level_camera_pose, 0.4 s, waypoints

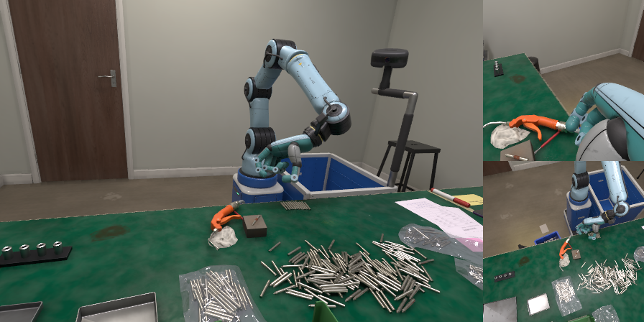R 109 292 717, -27 81 -52, -89 0 46, 28, tips 19 24 128, 19 87 129, 8 51 88, -12 48 79, -26 46 71. Camera 1156, 2 32 95, 100 -6 0
R527573429473581448411500546028t500500500i500500500m500500500r500500500l500500500

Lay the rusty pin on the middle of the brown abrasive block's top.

done
